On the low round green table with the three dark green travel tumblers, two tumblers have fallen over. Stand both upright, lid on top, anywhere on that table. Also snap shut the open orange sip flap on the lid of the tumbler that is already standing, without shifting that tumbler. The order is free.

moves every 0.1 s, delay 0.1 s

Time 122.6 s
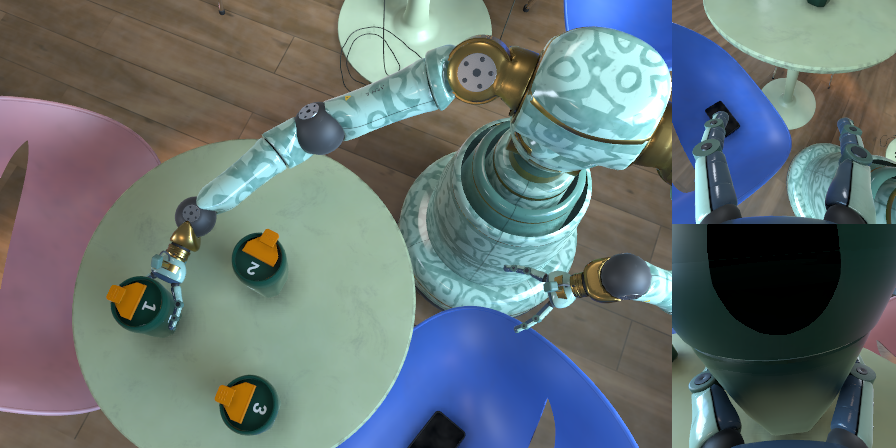C571 R422751301460514409409500540081t500454596i500545598e490736376 L569751308421561493490498599083t500550596i500451597e652763318

Ri500514492
Rt500496498i500505497
Rt500501501
Ri500498501
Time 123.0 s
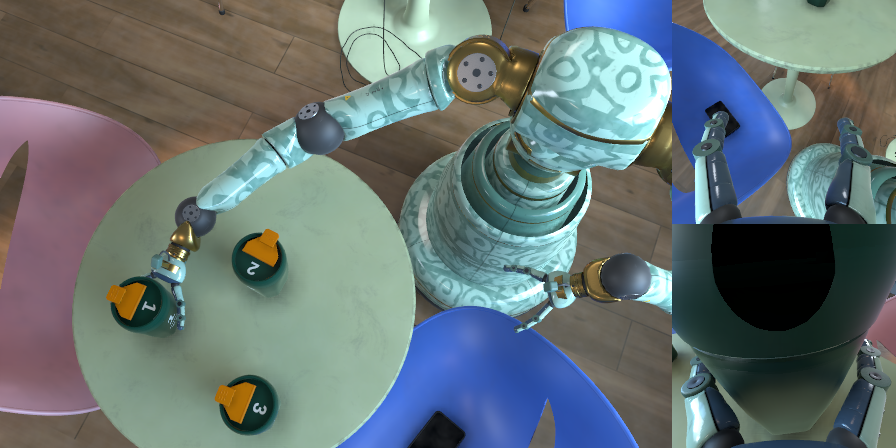C571 R422751301460514409409500540083t500441591i500558591e490736376 L569751308421561493490498599083t500550596i500451597e652763318

Ri500498501
hold
R503498504
R506496509
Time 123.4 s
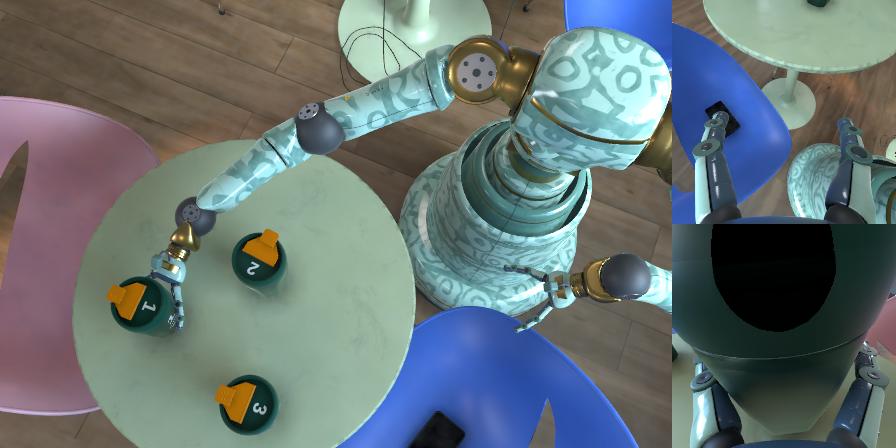C571 R422751301460513409409500540083t500443593i500556592e490736376 L569751308421561493490498599083t500550596i500451597e652763318

R510493519
R514489528e498501544
R514482530502500499500e497488545
R512474528504500498500
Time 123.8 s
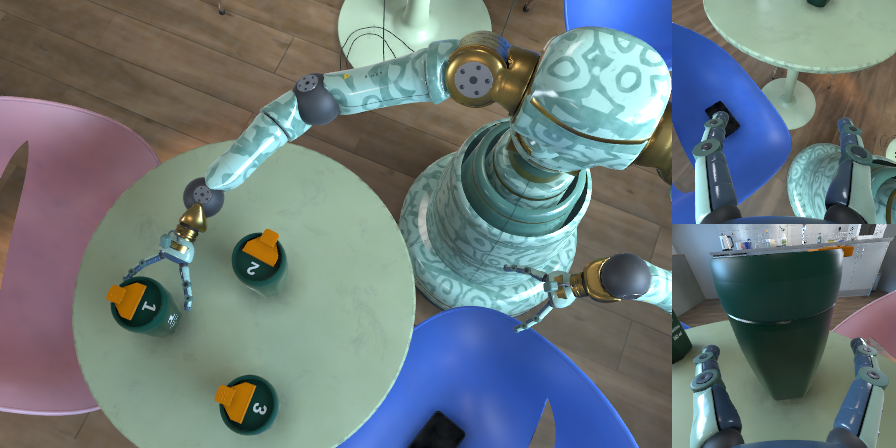C571 R426748310460514410409500541083t500443593i500556593e489736390 L569751308421561493490498599083t500550596i500451597e652763318

R511466523508499497500
R508459520511499495500
R503455521513500494500
R501455521513501493500
